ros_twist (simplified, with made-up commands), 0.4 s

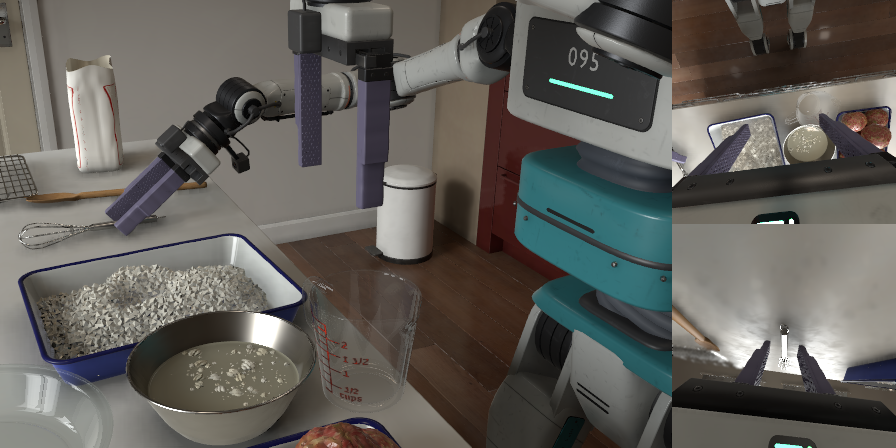R 594 -458 918, 79 5 -62, -7 100 0, 51. L 440 -12 1103, 0 0 -100, 0 100 0, 128. Camera 740 623 1332, -39 -84 -38, -91 42 0

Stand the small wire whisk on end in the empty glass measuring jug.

right_twist: {linear: {x: 0.000, y: 0.000, z: 0.002}, angular: {x: 0.00, y: 0.00, z: 0.00}}
right_gripper: {position: 0.005}
left_twist: {linear: {x: 0.000, y: 0.000, z: 0.000}, angular: {x: 0.00, y: 0.00, z: 0.00}}
left_gripper: {position: 0.128}
